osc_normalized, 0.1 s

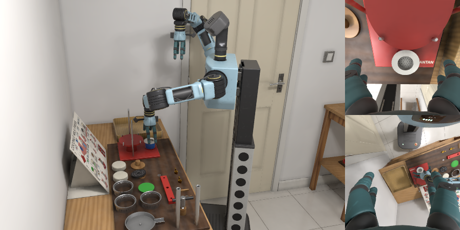R 281 -132 538, 0 0 -100, 0 100 0, 112, tips 19 -66 131, 19 66 131, -19 66 131, -19 -66 131. L 424 60 101, 0 0 -100, 36 -93 0, 112, tips 18 85 120, 19 -84 120, -19 -82 121, -19 83 121. Base. Camera 87 1698 967, 11 -91 -40, -99 -13 1

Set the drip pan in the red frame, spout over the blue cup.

[0.000, 0.000, 0.000, 0.000, 0.000, 0.000, -1.00, 0.000, 0.000, 0.000, 0.000, 0.000, 0.000, 0.000, 0.000, 0.000, 0.000, 0.000, 0.000, -0.009, 0.069, 0.142, 0.000, -0.001, 0.025, -1.00, 0.000, 0.007, 0.004, 0.000, 0.000, 0.000, 0.000, 0.000, 0.000, 0.000, 0.000, 0.000, 0.000, 0.000, 0.000]
